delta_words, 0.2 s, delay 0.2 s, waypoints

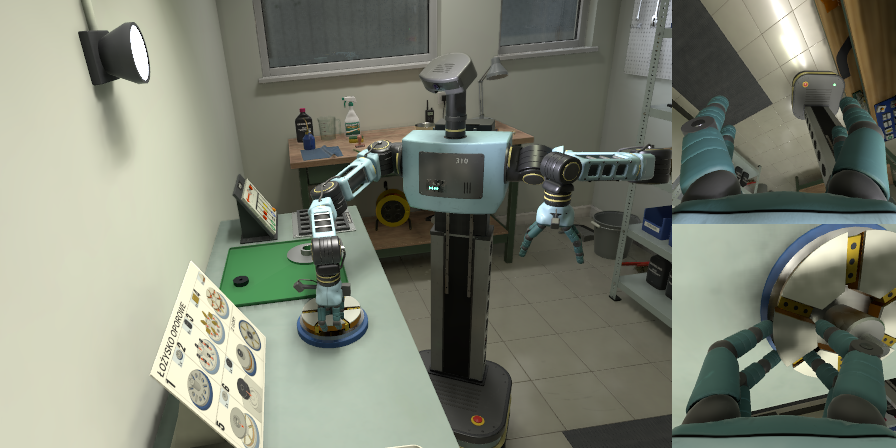R -67 721 1026, -1 100 8, 14 -7 99, 40, tips 19 -17 132, 19 39 132, -19 29 131, -19 -10 129. L 498 576 1058, 0 100 0, -91 0 42, 112, tips 19 66 131, 19 -66 131, -19 -66 131, -19 66 131. Base. Camera 783, -3 40 92, 100 8 0

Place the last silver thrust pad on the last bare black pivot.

R down 2 tipaway 0 open 13t499489501i500510500m500508500r500492500 L left 1 tipaway 0 B500500500
